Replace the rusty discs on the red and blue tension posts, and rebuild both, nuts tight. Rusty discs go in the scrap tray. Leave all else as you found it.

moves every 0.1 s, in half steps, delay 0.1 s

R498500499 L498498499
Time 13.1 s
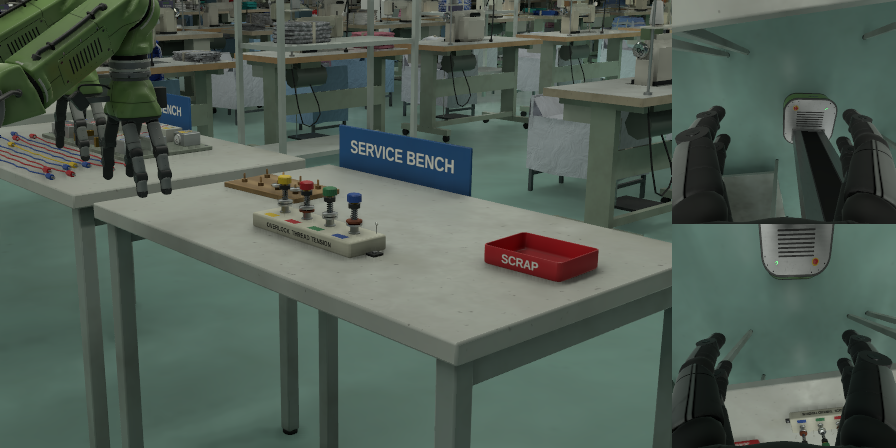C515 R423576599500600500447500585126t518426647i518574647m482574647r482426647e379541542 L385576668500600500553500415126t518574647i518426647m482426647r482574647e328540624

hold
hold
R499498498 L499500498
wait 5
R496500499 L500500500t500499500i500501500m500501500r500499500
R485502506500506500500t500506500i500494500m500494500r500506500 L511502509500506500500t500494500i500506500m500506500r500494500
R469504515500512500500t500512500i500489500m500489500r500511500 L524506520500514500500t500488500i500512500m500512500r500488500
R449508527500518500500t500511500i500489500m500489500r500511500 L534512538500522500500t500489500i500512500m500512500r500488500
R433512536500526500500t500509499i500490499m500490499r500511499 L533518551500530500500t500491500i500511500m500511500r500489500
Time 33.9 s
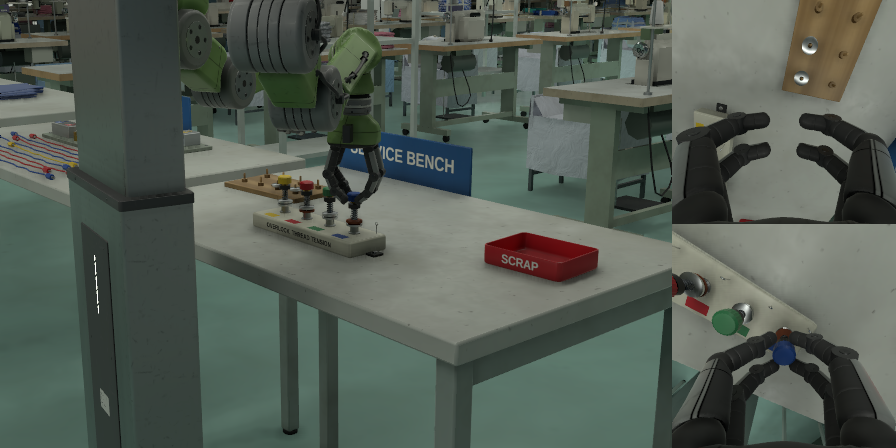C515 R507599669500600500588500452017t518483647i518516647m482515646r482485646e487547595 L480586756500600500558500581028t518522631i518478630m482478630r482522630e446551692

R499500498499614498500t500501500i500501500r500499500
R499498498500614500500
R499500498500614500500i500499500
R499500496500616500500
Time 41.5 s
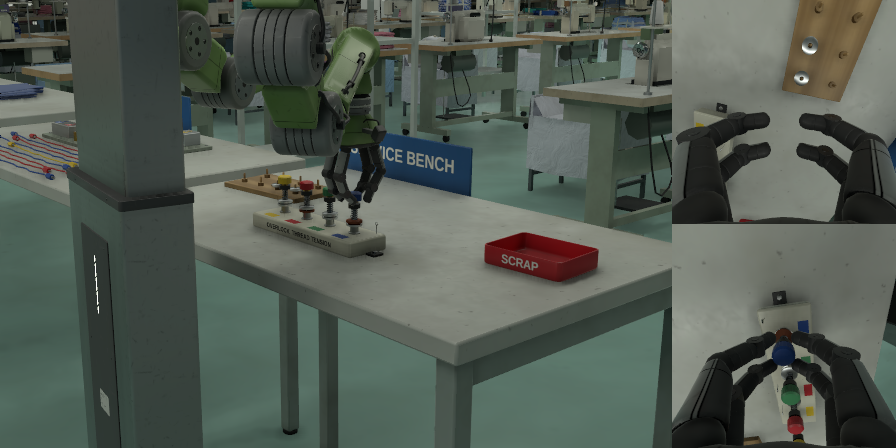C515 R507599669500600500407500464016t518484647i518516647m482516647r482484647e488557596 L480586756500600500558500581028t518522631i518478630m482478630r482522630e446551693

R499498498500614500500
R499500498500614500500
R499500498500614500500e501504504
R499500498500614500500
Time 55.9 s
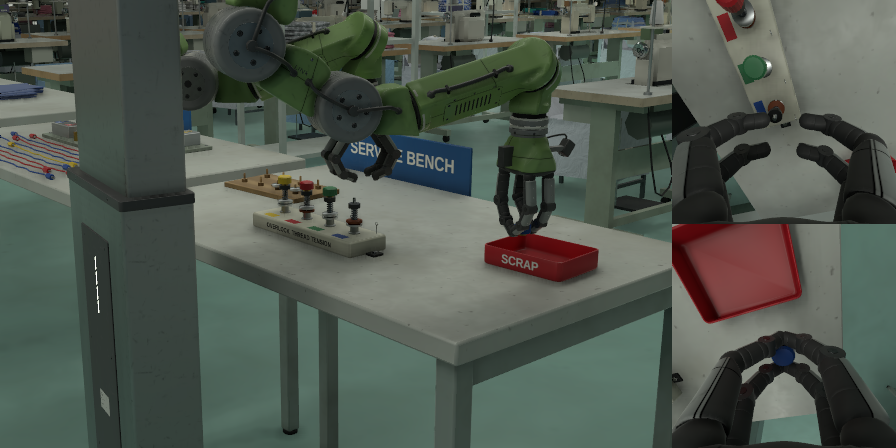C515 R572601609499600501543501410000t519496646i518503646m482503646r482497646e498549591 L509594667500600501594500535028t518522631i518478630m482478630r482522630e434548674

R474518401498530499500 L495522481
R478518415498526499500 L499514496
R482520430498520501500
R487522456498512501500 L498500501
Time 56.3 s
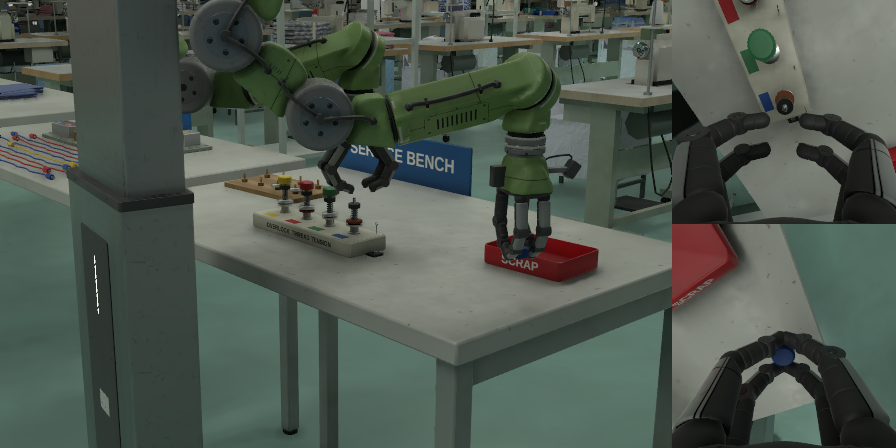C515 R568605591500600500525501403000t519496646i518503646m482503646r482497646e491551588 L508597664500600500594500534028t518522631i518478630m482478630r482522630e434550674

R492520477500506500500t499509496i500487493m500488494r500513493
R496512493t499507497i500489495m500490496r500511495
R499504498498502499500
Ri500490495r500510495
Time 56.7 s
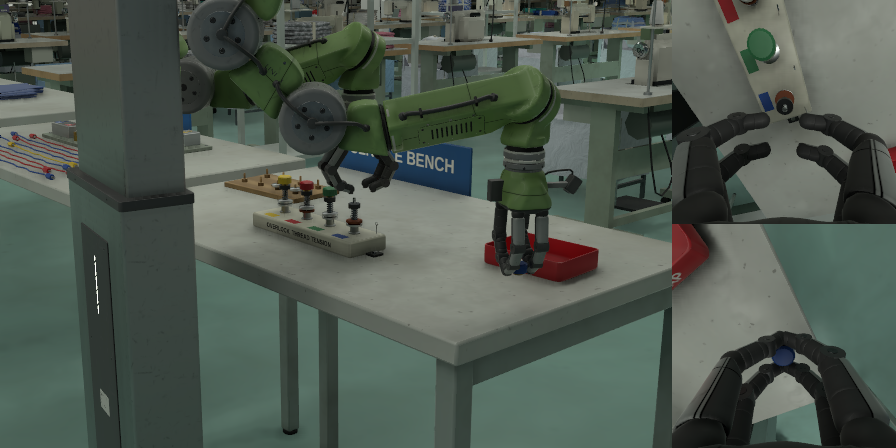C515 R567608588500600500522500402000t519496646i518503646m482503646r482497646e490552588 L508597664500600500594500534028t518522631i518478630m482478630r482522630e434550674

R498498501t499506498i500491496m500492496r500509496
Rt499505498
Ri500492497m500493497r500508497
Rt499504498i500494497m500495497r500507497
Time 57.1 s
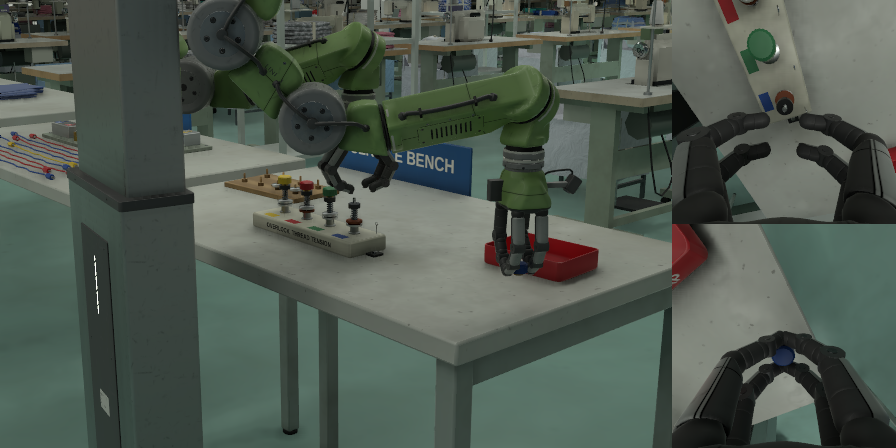C515 R567608588500600500522499402000t519496646i518503646m482503646r482497647e490552588 L508597664500600500594500534028t518522631i518478630m482478630r482522630e434550674

R497498503m500495498r500506497 L497500503
Ri500495497
R498498501i500493497m500494497r500507496 L498500501
Rt499505498m500493497
Rr500508497
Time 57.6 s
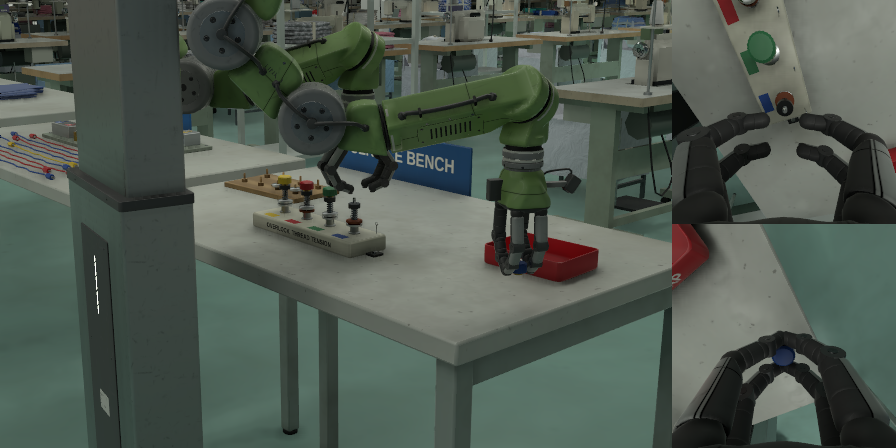C515 R567608588500600500522499402000t519496646i518503646m482503646r482497646e490552588 L508597664500600500594500534028t518522631i518478630m482478630r482522630e434550674

Re502512499 L498506501e500514500
Rt499504498i500493497m500494497r500507497 L498518499499502498500e498518501
Rt499503499i500495498m500495498r500505498 L498532499
L498538499
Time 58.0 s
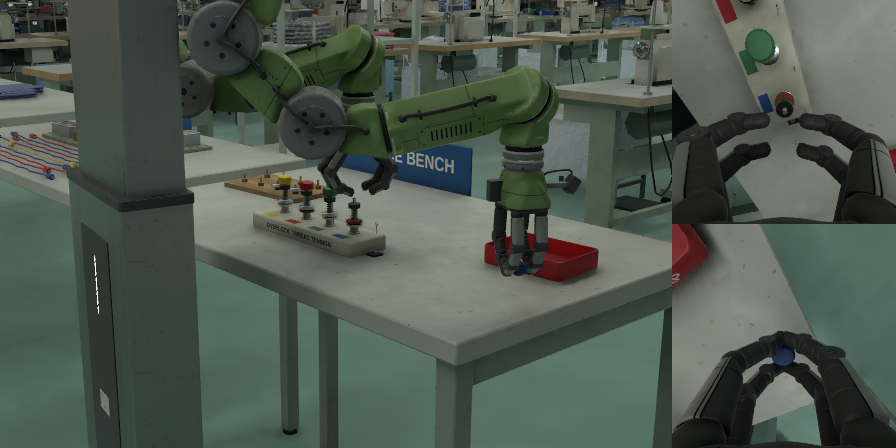C515 R567608588500600499522499402000t519497646i518503646m482503646r482497647e490554588 L508599664500600500594500533028t518522631i518478630m482478630r482522630e433553674

L498538501t500495500i500505500m500505500r500495500
Rt499502499i500496498m500497499r500504498 L498530501t500489500i500510500m500510500r500490500
Ri500497499r500503498 L498518501t500499499i500503499m500503499r500497499
L498508499t500503500i500500499m500501500r500499500
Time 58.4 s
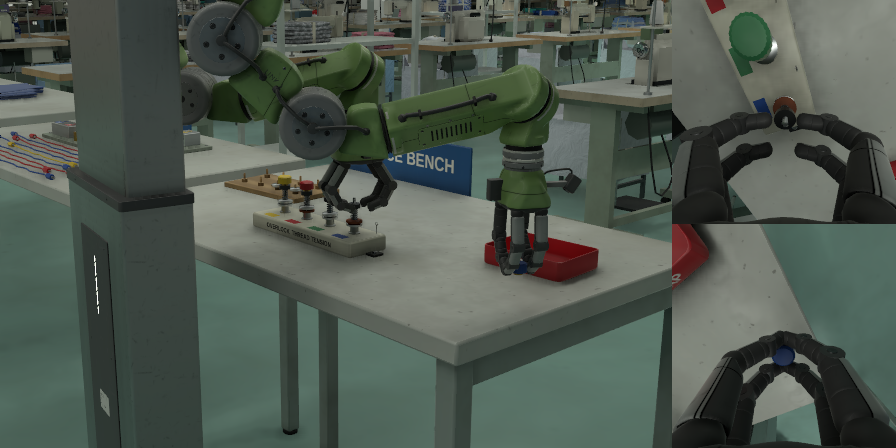C515 R567608588500600500522499402000t519496647i518503646m482503646r482497647e490554588 L508607664500600500594500533017t518516631i518483631m482484631r482516631e432555674

Li500499500m500504500r500496500
Rt499503499i500496498m500496498r500505498 Lt500499499i500504499m500504499r500496499
Lt500497499i500505499m500505498r500495498
Lt500497500i500501500m500501500r500499500
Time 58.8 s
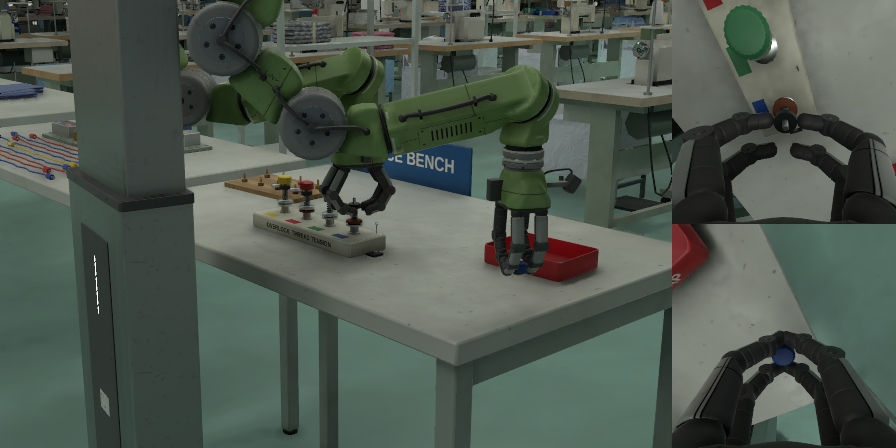C515 R567608588500600500522499402000t519496647i518503647m482503646r482497646e490554588 L508607664500600500594500533020t518519630i518484630m482487630r482513630e432555674

Rt499502499m500497499r500504499
L498496501t500497499i500503499m500503500r500497500
Ri500497499r500503499 L498494501m500503499r500497499
Rm500497499 L498480501t500497499i500506498m500504499r500496499
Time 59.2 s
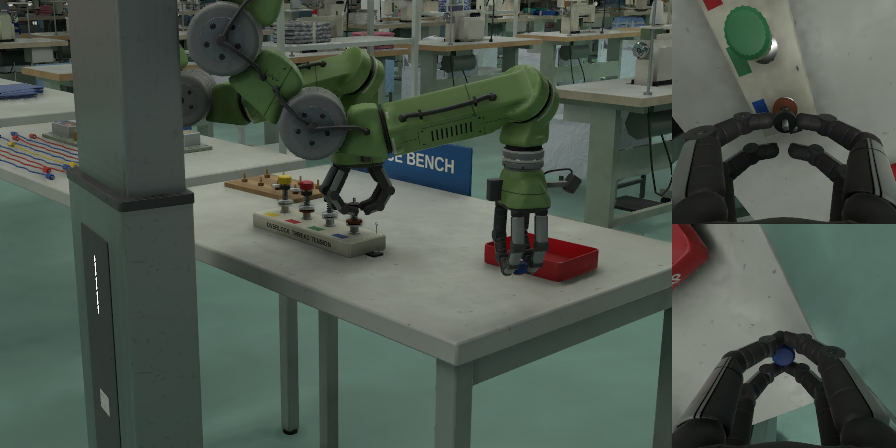C515 R567608588500600500522499402000t519497647i518503646m482503646r482497647e490554588 L508607664500600500594500533018t518518631i518483630m482488630r482512630e432555674

L498456501t500497499
L501440510500498500500t500496499
L504434530500494500500
L507448560501490502500
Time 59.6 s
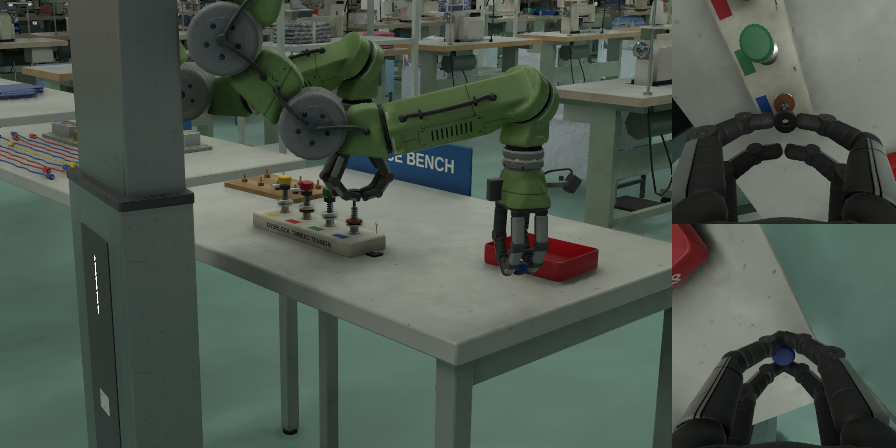C515 R567608588500600500522500402000t519497646i518503647m482503646r482497647e490554588 L508598666501600500594499534017t518517631i518484630m482492629r482508629e434551674

L513474590501488502500
L517494610500484500500
L516506616500484500500
L514512616500484500500
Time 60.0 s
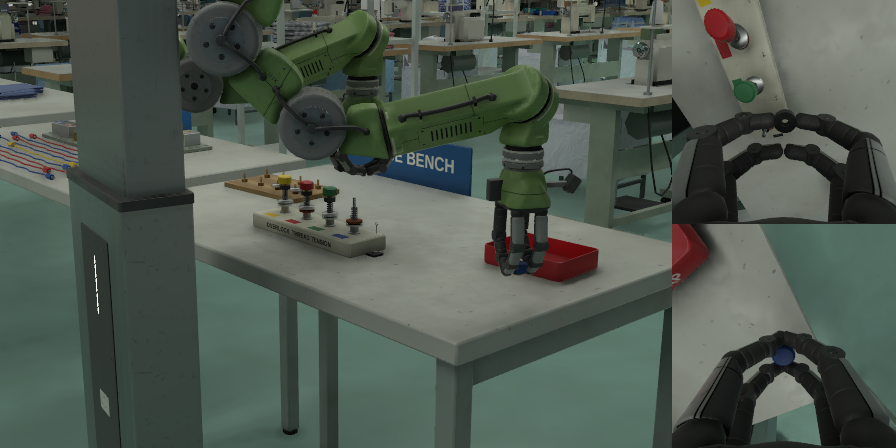C515 R567608588500600500522500402000t519497646i518503647m482503646r482497647e490554588 L512593685500600499590500543017t518517631i518484630m482492629r482508629e439550674

L514516616502482499500
L508518614504482499500
L497520613504482499500
L484520613502482499500
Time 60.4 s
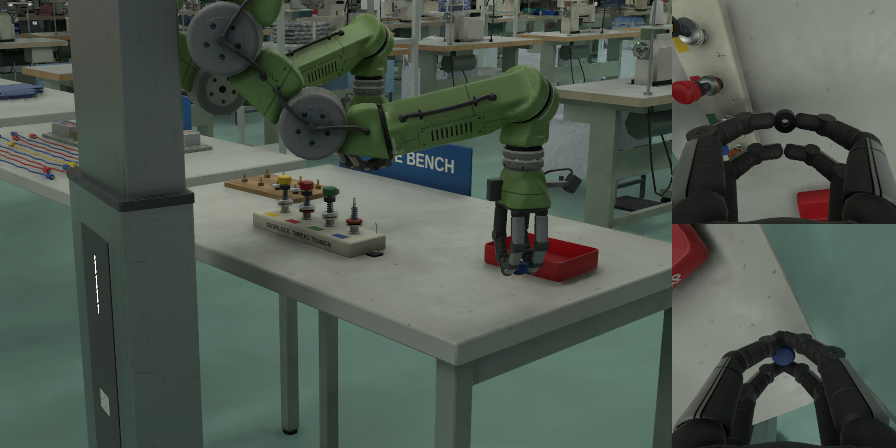C515 R567608588500600500522500402000t519497646i518503647m482503646r482497647e490554588 L514596709500600499584501554017t518517631i518484630m482492629r482508629e447552679

L476520613502484499500
L470520613502484499500
L467520609504482499500
L462520608504482499500
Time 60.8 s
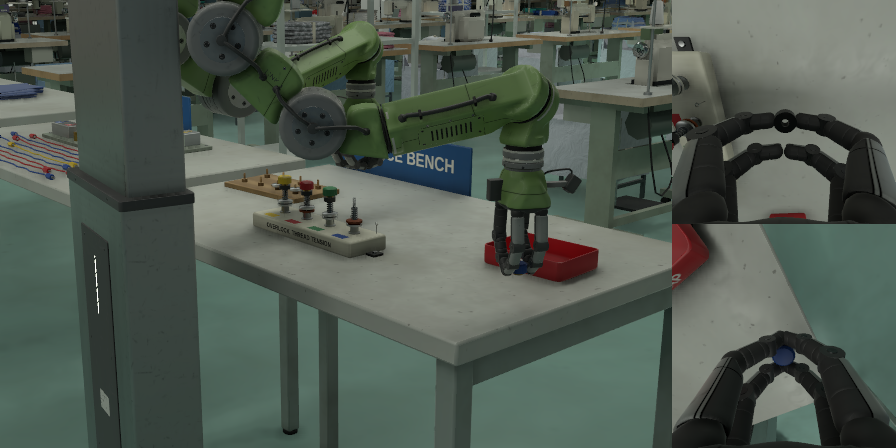C515 R567608588500600500522500402000t519497646i518503647m482503646r482497647e490554588 L510601732500600499577501564017t518517631i518484630m482492629r482508629e451554687

Re500498500 L460520607502484499500e516514548
L458520608502484499500
L456520608502484501500
L458518608502482501500
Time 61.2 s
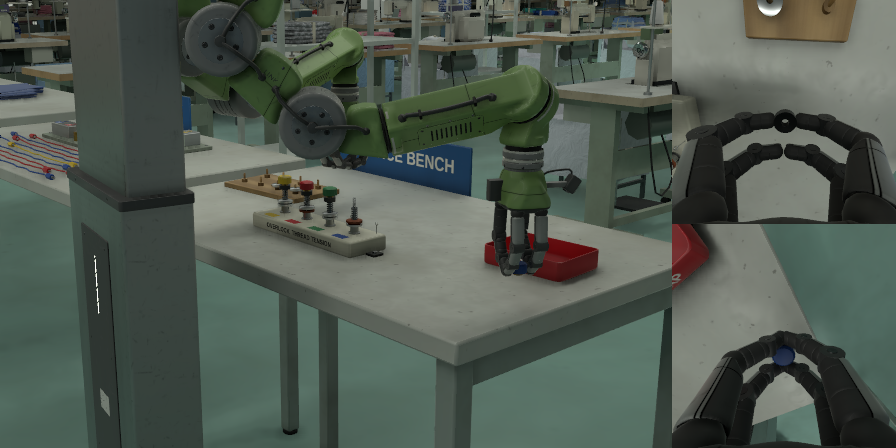C515 R567608588500600500522500402000t519497646i518503647m482503646r482497647e490554588 L501605755500600499569501573017t518517631i518484630m482492629r482508629e454555698

L457518606502482499500
L464524591504486499500
L472536568504490501500
L482542540504494501500
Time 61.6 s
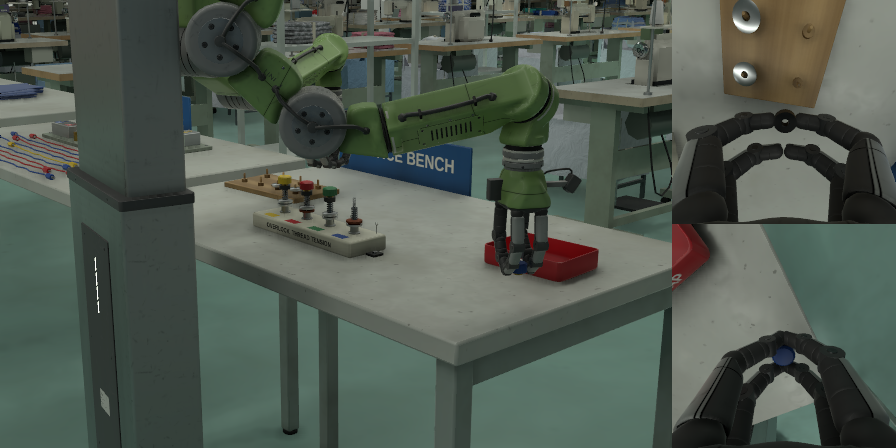C515 R567608589500600500522499402000t519497646i518503647m482503646r482497647e490554588 L494610775500600499560501580017t518517631i518484630m482492629r482508629e456554710

L492536517
L499524502
L499510498502500499500
hold
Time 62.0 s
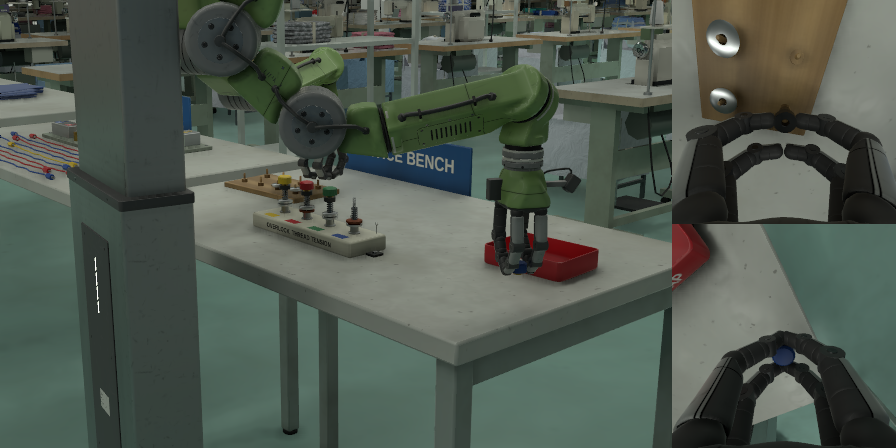C515 R567608589500600499522499402000t519497646i518503647m482503646r482497647e490554588 L492617779500600500559500581017t518517631i518484630m482492629r482508629e456555711

hold
hold
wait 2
L501498498
hold
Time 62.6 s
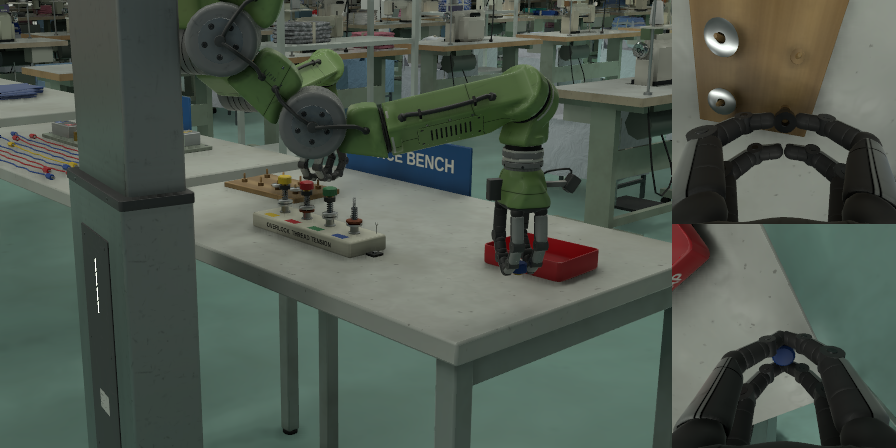C515 R567608589500600499522499402000t519497646i518503647m482503646r482497647e490554588 L492617779500600500558500581017t518517631i518484630m482492629r482508629e456555711

hold
hold
L498500499
L498504499
L498506499
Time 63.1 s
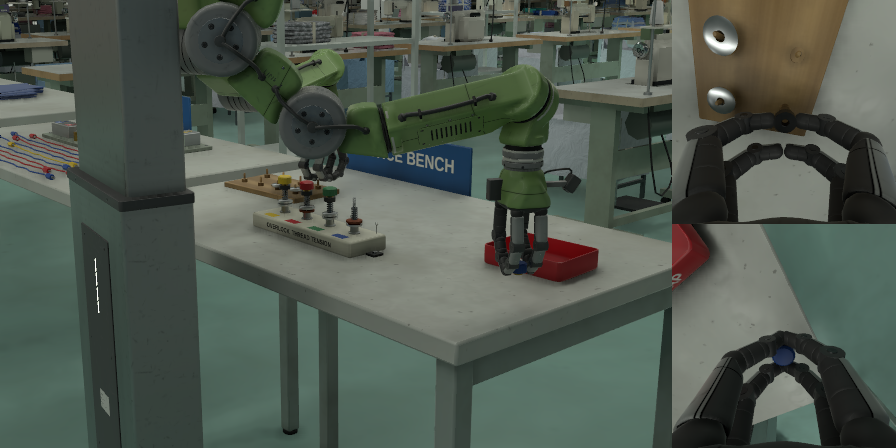C515 R567608589500600499522499402000t519497646i518503647m482503646r482497647e490554588 L492617779500600500558500581017t518517631i518484630m482492629r482508629e456555711

L499506498
L499508498
L499510498t500497498i500503499
L498514499t500499500i500501500
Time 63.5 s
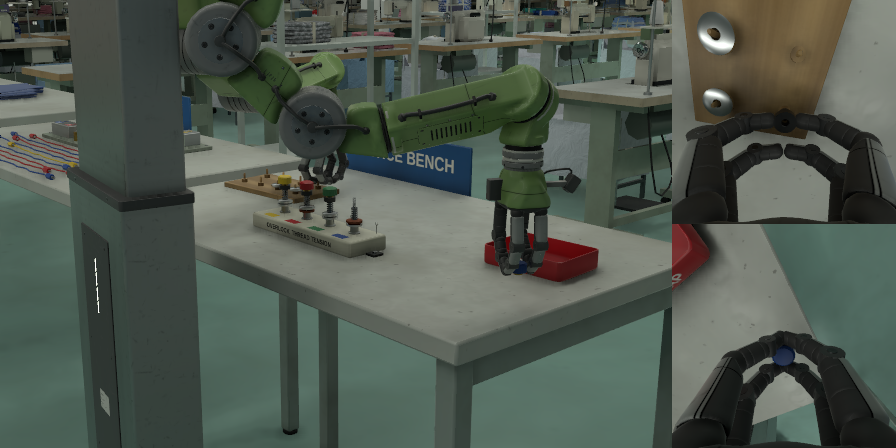C515 R567608589500600499522499402000t519497646i518503647m482503646r482497647e490554588 L492619779500600500559500581017t518517631i518484630m482492629r482508629e456556711

L498516499t500501500i500499500m500499500r500501500
L498510499t500502500m500498500r500502500
Lt500502499i500498499m500497500r500503500
Lt500503500i500498500m500497500r500503500
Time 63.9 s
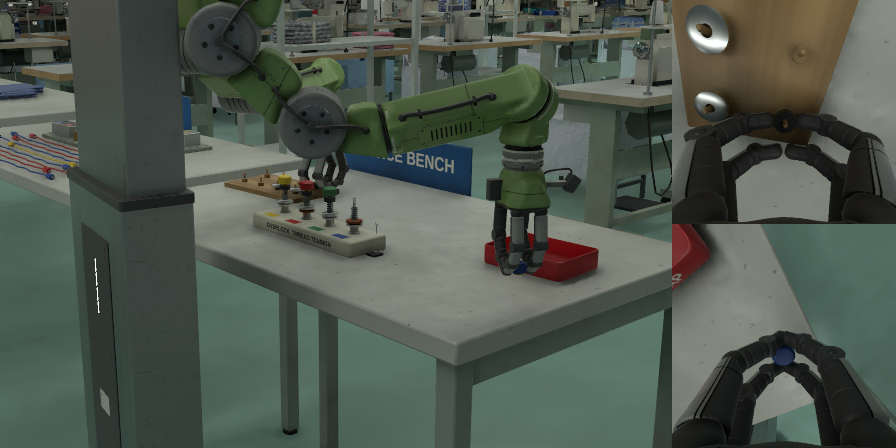C515 R567608589500600499522499402000t519497646i518503647m482503646r482497647e490554588 L492622779500600500558500581020t518519631i518483631m482490629r482510629e456556711

Lt500505500i500494500m500492501r500508501
Lt500504500i500495500m500490501r500510501
Lt500501500i500498500m500491501r500509501
hold
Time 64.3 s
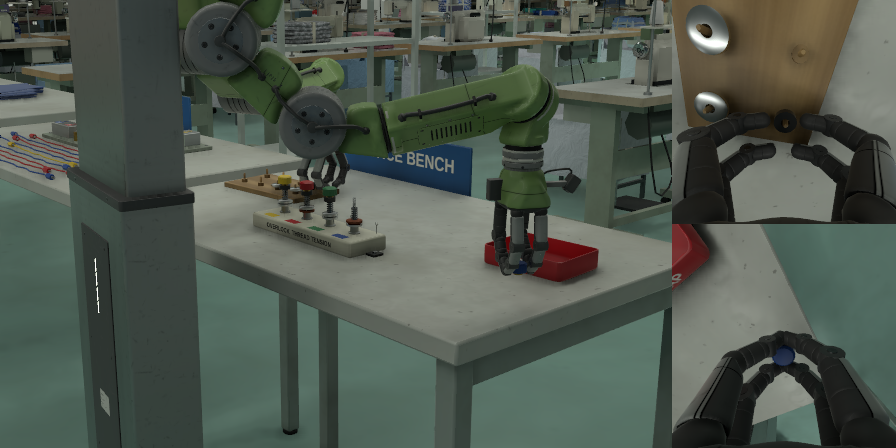C515 R567608589500600499522499402000t519497646i518503647m482503646r482497647e490554588 L492622779500600500558500581029t518523631i518478631m482482630r482518630e456556711

L499494498
L499474498
L501452496t500496500i500503500m500502501r500498501
L509440479500502500500t500496499i500502499m500502499r500498499
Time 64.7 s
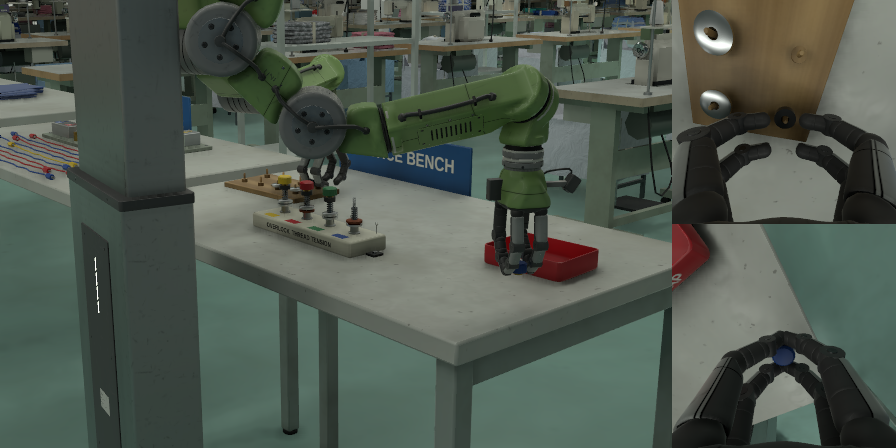C515 R567608589500600499522499402000t519497646i518503647m482503646r482497647e490554588 L492617779500600500558500581026t518521631i518479631m482479630r482521630e456555710

L517442458500506500500t500496498i500504498m500504498r500496498
L526454432500510500500t500500499i500501500m500501500r500499500
L537466412498514501500t500499499i500503499m500503499r500497499
L542476401498516501500t500499500
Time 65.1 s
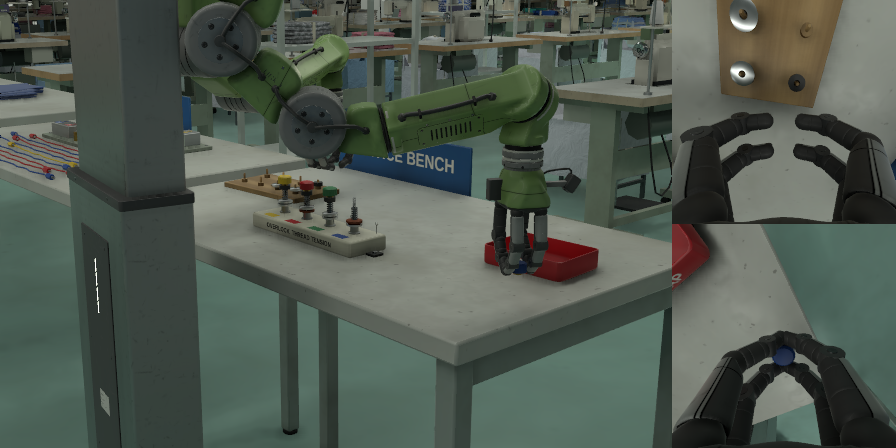C515 R567608589500600499522499402000t519497646i518503647m482503646r482497647e490554588 L498607766500600501564499577021t518518629i518482630m482482630r482518630e455555702

L542480401498516501500t500500501i500500501m500500501r500500501
L542482399498516501500t500500501i500501500m500501500r500499500
L542482399498516501500i500499501m500499501r500501501
L542482401498516501500m500499501
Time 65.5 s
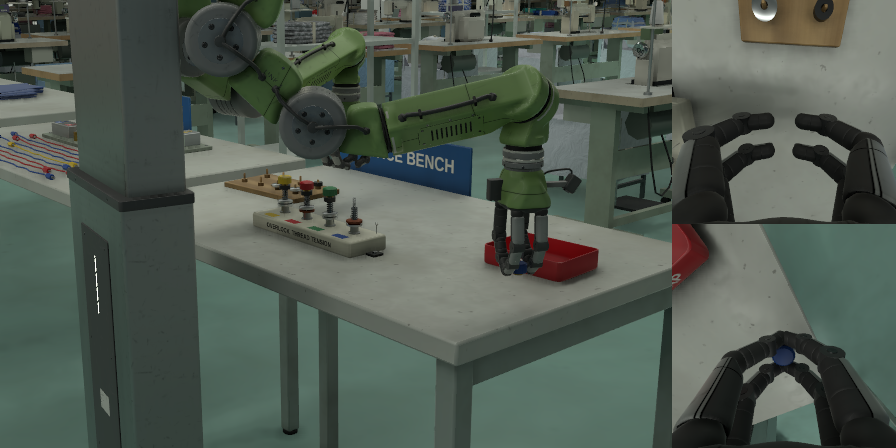C515 R567608588500600499522499402000t519497646i518503647m482503646r482497647e490554588 L507603746500600501572499569019t518518630i518483630m482483630r482517630e453555691

L542480401498514499500m500499501r500501501
L540480399498514499500
L535482396498516501500
L526482395498518501500
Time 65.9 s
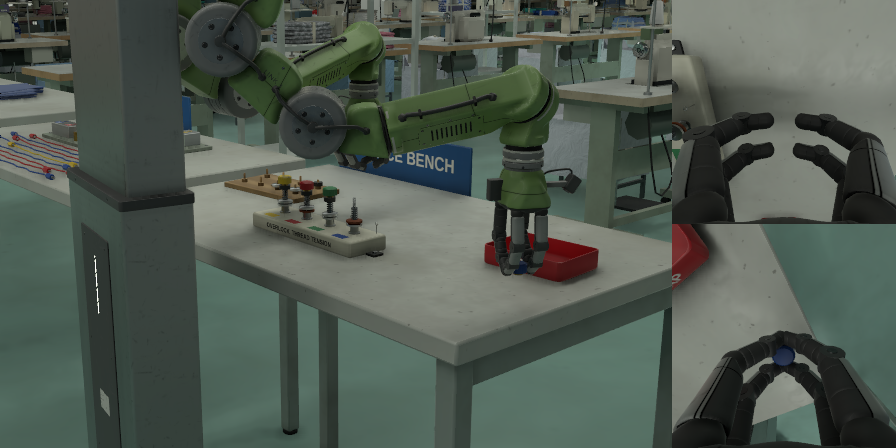C515 R567608588500600499522499402000t519497646i518503647m482503646r482497647e490554588 L515599725500600501579499561020t518518630i518482630m482482631r482518630e452553683

L517482393498516499500
Re500498500 L502480391498516499500e473496470
L492480390498516501500
L484482392498516501500
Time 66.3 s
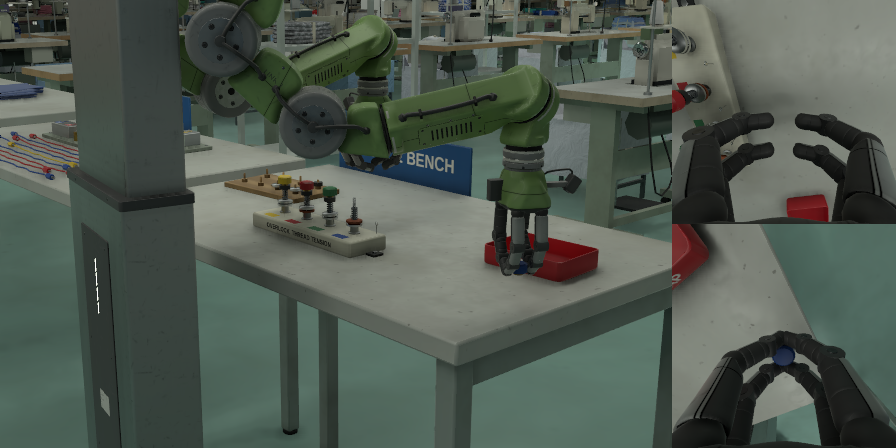C515 R567608588500600499522499402000t519497646i518503647m482503646r482497647e490554588 L516595706500600501585499553020t518518630i518482630m482482631r482518631e448552678

L480486393498516501500
L478490392496516501500
L478494392496516501500
L477498390498516501500
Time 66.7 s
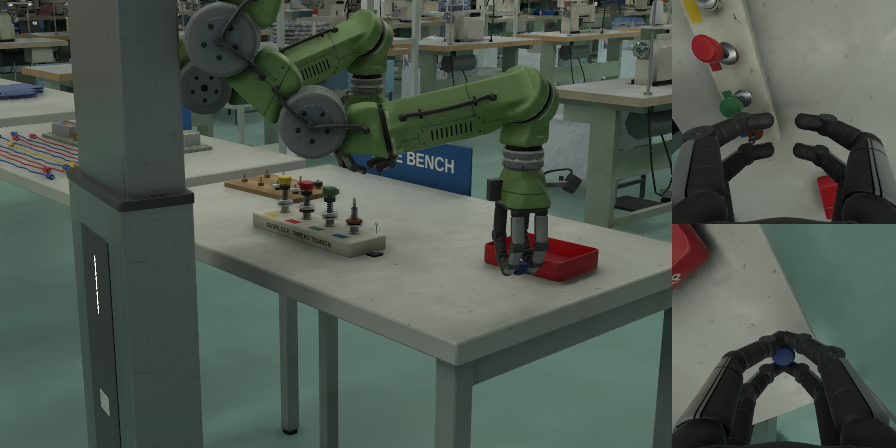C515 R567608588500600499522499402000t519497646i518503647m482503646r482497647e490553588 L513592684500600501590499543020t518518630i518482630m482482631r482518631e440550674

L479506396498514501500
L482530424498512501500
L489554455
L495564481
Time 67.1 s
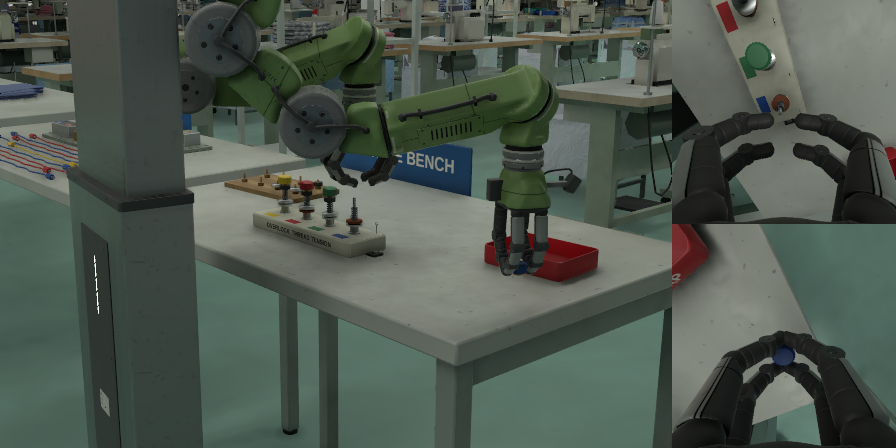C515 R567608588500600500522500402000t519497646i518503647m482503646r482497647e490553588 L509596666500600501594499534020t518518630i518482630m482482631r482518631e434550674

L498564494t500497500i500502500m500503500r500497500
L500552500t500495500i500504500m500505500r500495500
L498538501m500505500r500495500
L498520499t500496500i500504500m500504500r500496500
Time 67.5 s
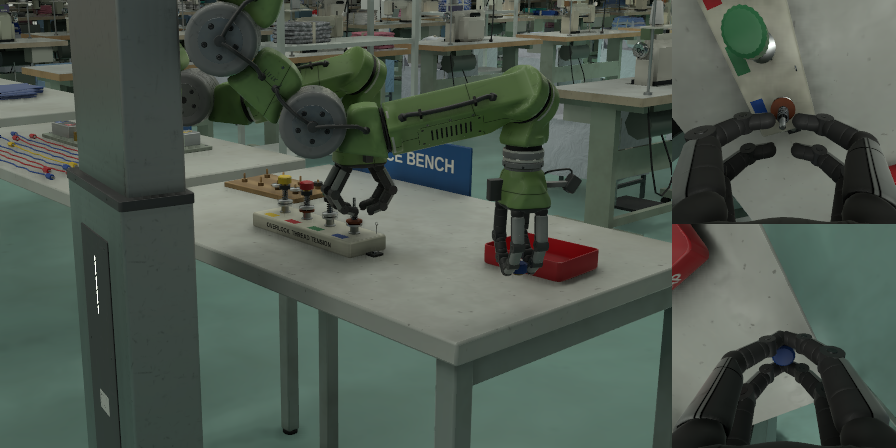C515 R567608588500600500522499402000t519497646i518503647m482503646r482497647e490553588 L509608664500600500594500534014t518514630i518484630m482485631r482515631e433555674

L498506499t500501500i500502500m500502499r500498499
Lt500499499i500504498m500504498r500496498
hold
Lt500498499m500503499r500497499
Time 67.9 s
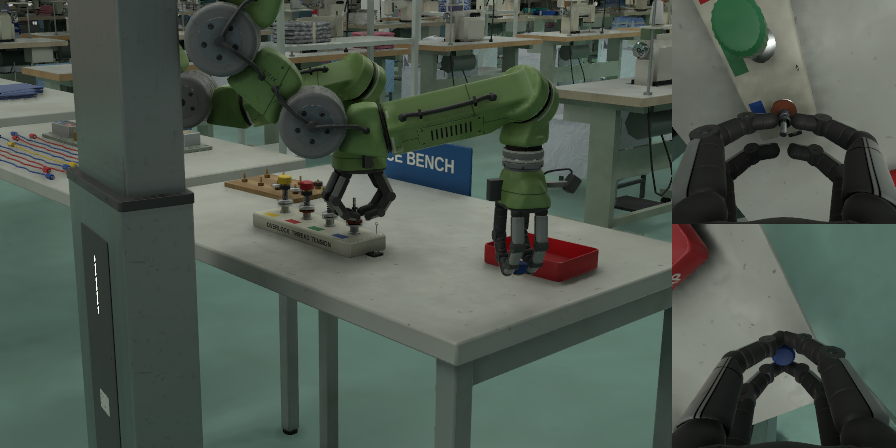C515 R567608588500600500522500402000t519497646i518503647m482503646r482497647e490553588 L509610664500600500594500534010t518513630i518487630m482490629r482510629e433556674

Lt500498499i500503499m500502499r500498499
hold
hold
Lt500498499i500504499m500501500r500499500
L496500501
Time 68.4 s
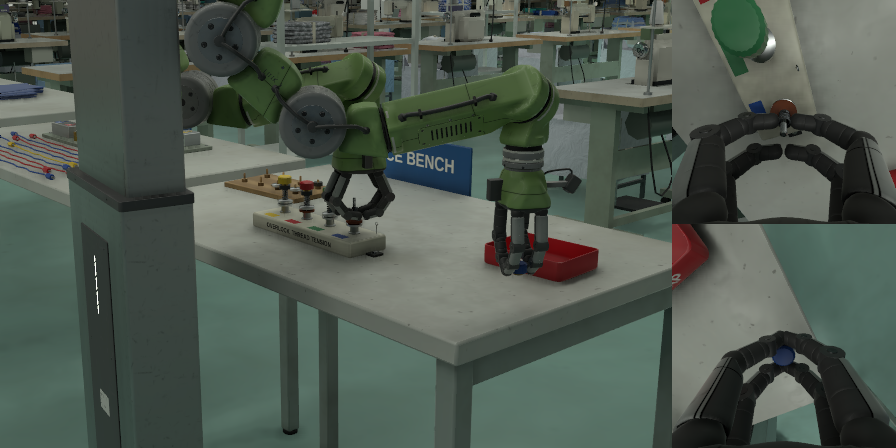C515 R567608588500600500522499402000t519497646i518503647m482503646r482497647e490553588 L509610664500600500594500534009t518513630i518487630m482491628r482509628e433556674

Lt500497499
Lm500501500r500499500
hold
hold
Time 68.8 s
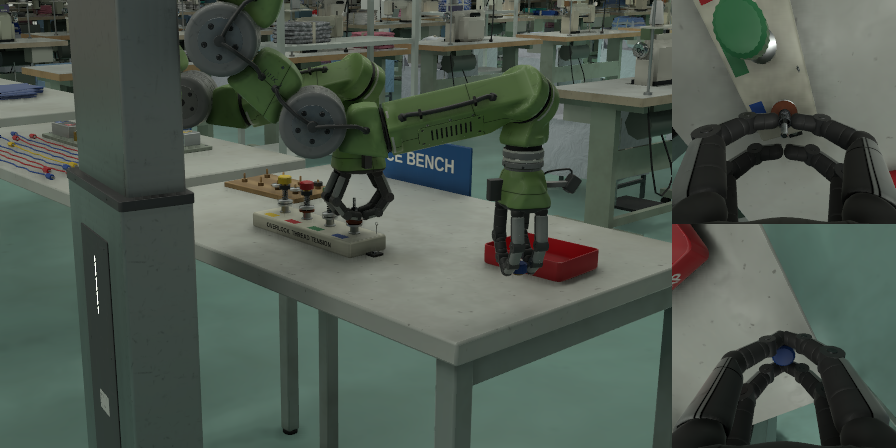C515 R567608588500600500522500402000t519497646i518503647m482503646r482497647e490553588 L508610664500600500594500534009t518512630i518488630m482492628r482508628e433556674

L498494501
L498488501
L498476501
L498462501
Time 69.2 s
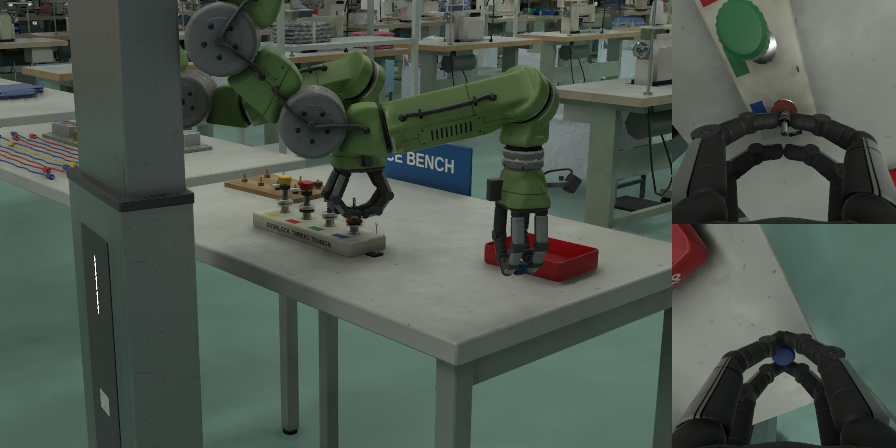C515 R567608588500600500522500402000t519497646i518503647m482503646r482497647e490553588 L508609664500600500594500534009t518512630i518488630m482492628r482508628e433556674

L498444501
L499434504
L504442528500498500500
L508456558500494500500
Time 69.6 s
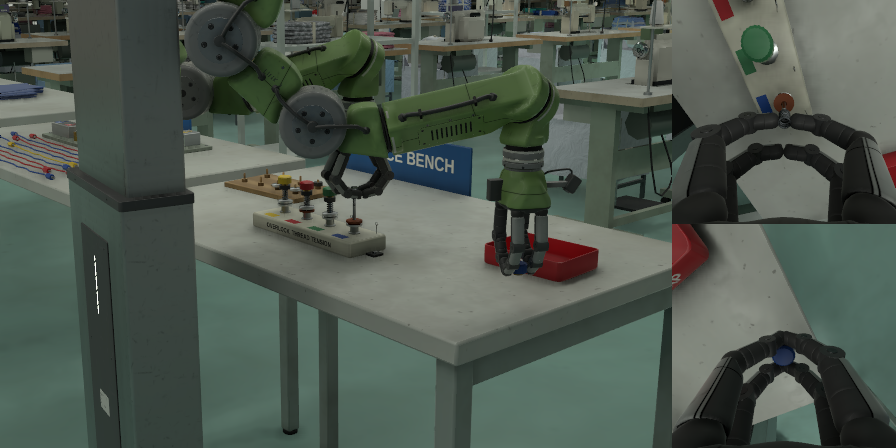C515 R567608588500600500522500402000t519497646i518503647m482503646r482497647e490553588 L509597665501600500594499534009t518512630i518488630m482492628r482508628e434550674

L513476588501488502500
L515492604501486502500
L515504612500484500500
L516510614500486500500
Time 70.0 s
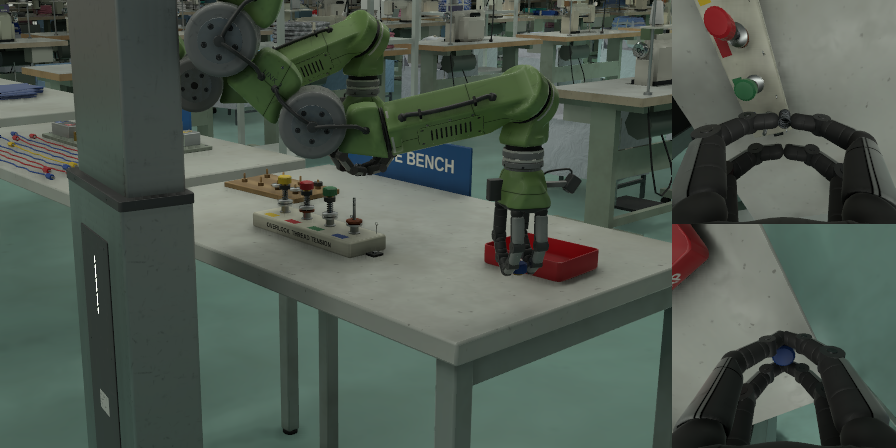C515 R567608588500600500522500402000t519497646i518503647m482503646r482497647e490553588 L511592681500600500591500540009t518512630i518488630m482492628r482508628e437549674

L513514613502486499500
L507514612502484499500
L494516612504484499500
L484518611504484499500
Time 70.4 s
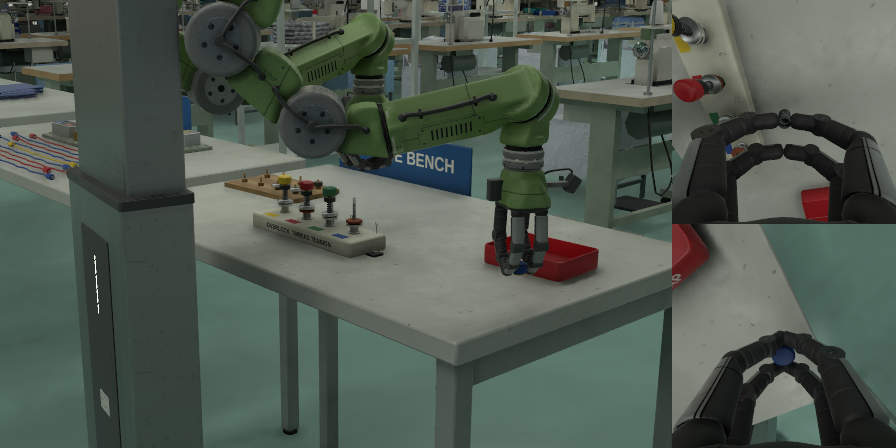C515 R567608588500600500522500402000t519497646i518503647m482503646r482497647e490553588 L514595707500600499586501552009t518512630i518488630m482492628r482508628e447551679

L472518608502486499500
L464518608502486499500
L460518607502484499500
L459518605502484499500
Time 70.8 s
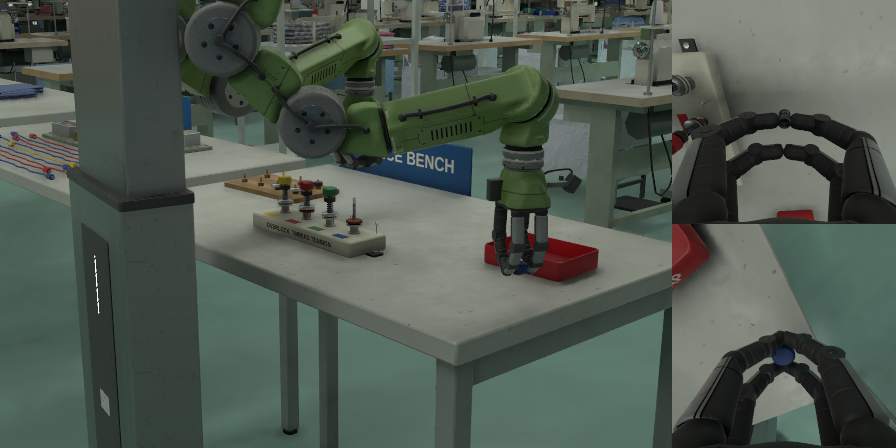C515 R567608588500600500522500402000t519497646i518503647m482503646r482497647e490553588 L509599730500600499580501560009t518512630i518488630m482492628r482508628e450553685

L455516604502484499500
L452516603504486501500
L452518601504486501500
L452518601502486499500
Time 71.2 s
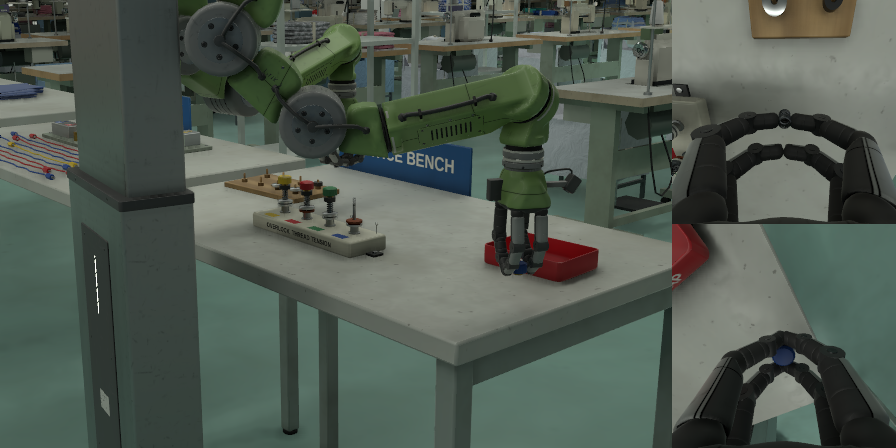C515 R567608589500600500522500402000t519497646i518503647m482503646r482497647e490553588 L500603752500600499573501568009t518512630i518488630m482492628r482508628e452554695

L450516602502484499500
L450516602502484501500
L451516599502486501500
L453518597502486499500
